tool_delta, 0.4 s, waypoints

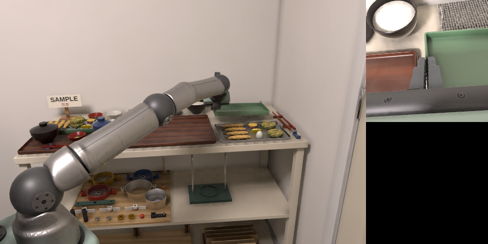R 124 445 1289, -4 67 74, 100 0 5, 4. Base. Camera 1333, -1 37 93, 100 4 0

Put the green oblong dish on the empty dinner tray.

R502355485499500499496 B500500500
